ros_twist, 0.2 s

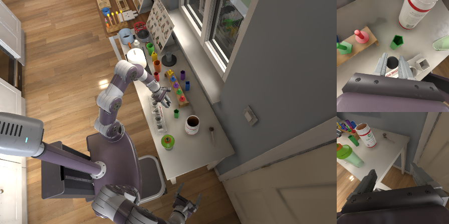R 378 -248 189, 61 54 -58, 66 -75 0, 94. L 431 321 122, 35 -39 -85, -69 -73 5, 32. Base. Camera 307 -255 1228, 9 42 -90, 95 -30 -5

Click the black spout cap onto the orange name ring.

right_twist: {linear: {x: 0.000, y: 0.000, z: 0.000}, angular: {x: 0.00, y: 0.00, z: 0.00}}
right_gripper: {position: 0.094}
left_twist: {linear: {x: -0.075, y: -0.220, z: 0.103}, angular: {x: -0.22, y: -0.17, z: -0.95}}
left_gripper: {position: 0.022}
cmd_vel: {linear: {x: 0.000, y: 0.000}, angular: {z: 0.00}}
